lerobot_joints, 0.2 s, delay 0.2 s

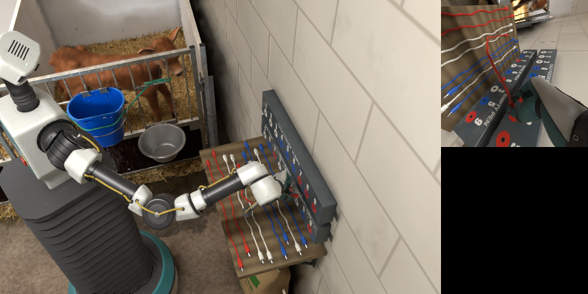R joints 34 59 66 77 -73 -104, 522 -636 214, 55 -40 -74, 42 89 -18, 1, tips 18 37 124, 15 61 126, 7 45 62, -10 43 55, -22 42 51. Torso joints 427. Base. Camera -127 -1137 1350, 40 54 -74, 76 -64 -5
{"j1.pos": 34.0, "j2.pos": 59.0, "j3.pos": 65.8, "j4.pos": 77.4, "j5.pos": -72.7, "j6.pos": -104.1, "grip.pos": 1, "thumb_x.pos": 17.6, "thumb_y.pos": 36.7, "thumb_z.pos": 124.3, "index_x.pos": 15.3, "index_y.pos": 60.8, "index_z.pos": 125.9, "middle_x.pos": 6.6, "middle_y.pos": 45.1, "middle_z.pos": 62.4, "ring_x.pos": -10.0, "ring_y.pos": 42.9, "ring_z.pos": 55.4, "little_x.pos": -22.0, "little_y.pos": 42.0, "little_z.pos": 50.6, "t1.pos": 426.8, "forward.pos": 0.0, "left.pos": 0.0, "turn_left.pos": 0.0}

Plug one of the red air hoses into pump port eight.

{"j1.pos": 33.8, "j2.pos": 59.1, "j3.pos": 66.0, "j4.pos": 77.5, "j5.pos": -72.6, "j6.pos": -103.9, "grip.pos": 0, "thumb_x.pos": 17.6, "thumb_y.pos": 52.7, "thumb_z.pos": 119.3, "index_x.pos": 17.9, "index_y.pos": 43.6, "index_z.pos": 120.1, "middle_x.pos": 6.6, "middle_y.pos": 44.9, "middle_z.pos": 61.7, "ring_x.pos": -10.1, "ring_y.pos": 43.1, "ring_z.pos": 55.1, "little_x.pos": -21.7, "little_y.pos": 42.1, "little_z.pos": 50.6, "t1.pos": 426.8, "forward.pos": 0.0, "left.pos": 0.0, "turn_left.pos": 0.0}
